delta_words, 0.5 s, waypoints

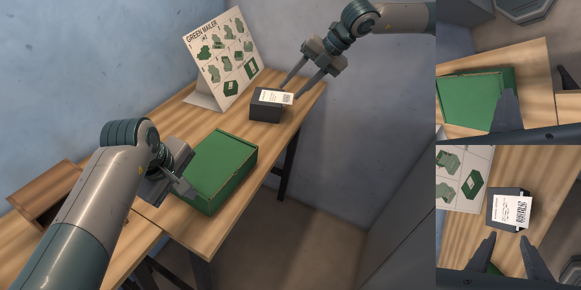R 218 433 728, -50 85 15, 81 52 -28, 49. L -83 496 375, 23 92 31, -55 39 -74, 0. Base. Camera 574, -2 67 74, 100 3 0

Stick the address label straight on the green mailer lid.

R right 35 down 5 away 45 tipaway 1 ccw 1 tipleft 2 L down 8 tipnear 1 tipleft 1 B500500500
